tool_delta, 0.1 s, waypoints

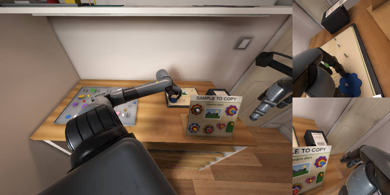R 360 235 197, 0 100 0, 81 0 59, 96, tips 17 -13 122, 29 106 123, 6 107 125, -18 107 121. L 200 504 509, 0 100 5, -96 1 -27, 21, tips 16 -20 124, 26 -71 125, 6 -45 63, -13 -42 57. Base. Head 54 44. Camera 535, 0 70 71, 100 0 0

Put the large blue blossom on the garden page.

R499500500 L500500501500500500485t502493499i500506499m500500502r500500501 B500500500 E499500
